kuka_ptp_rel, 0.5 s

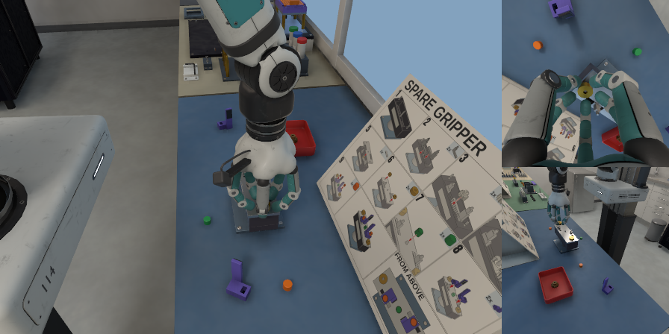R joints -26 20 131 0 29 -56, 410 174 107, 0 0 -100, 13 99 0, 31, tips 0 -24 147, 22 -7 146, 14 19 147, -13 19 147, -22 -7 147. Torso joints 760. Camera 364 -261 548, 4 77 -64, 100 -6 0

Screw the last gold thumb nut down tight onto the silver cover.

PTP_REL {A1 0.05, A2 0.01, A3 -0.11, A4 0.03, A5 0.23, A6 -56.55}
GRIP(31.3)
